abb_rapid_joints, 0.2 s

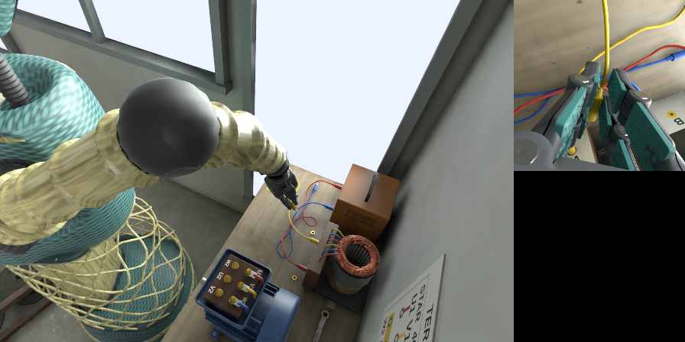R joints 131 9 36 115 97 29 -32, 687 31 878, 28 11 -95, 80 52 30, 12. Torso joints 592. Camera 582 -552 1709, 0 64 -76, 100 2 2
MoveAbsJ [131.3,8.8,35.6,115.3,97.4,29.4,-31.6], vmax, fine, tool0;
g_MoveTo 11.8;
Set_torso [592.2];

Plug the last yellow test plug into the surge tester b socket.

MoveAbsJ [125.8,12.1,42.5,109.1,104.1,38.1,-54.9], vmax, fine, tool0;
g_MoveTo 0.2;
